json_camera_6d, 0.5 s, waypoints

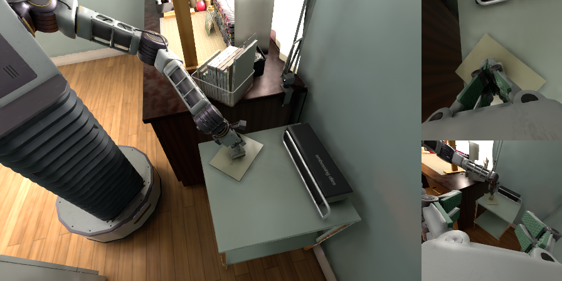R -432 137 380, 76 -33 56, 62 62 -48, 112. L 115 14 829, 52 36 77, 34 74 -58, 0. Camera 756, -8 -60 -80
{"right": {"position": [-0.432, 0.137, 0.380], "rotation": [0.189, -0.712, -0.676, 0.617, 0.622, -0.483], "gripper": 0.112}, "left": {"position": [0.115, 0.014, 0.829], "rotation": [0.779, -0.569, -0.263, 0.344, 0.739, -0.579], "gripper": 0.000}}

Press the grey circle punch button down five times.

{"right": {"position": [-0.431, 0.137, 0.380], "rotation": [0.189, -0.714, -0.675, 0.616, 0.621, -0.484], "gripper": 0.112}, "left": {"position": [0.114, 0.008, 0.821], "rotation": [0.780, -0.568, -0.264, 0.344, 0.741, -0.577], "gripper": 0.000}}
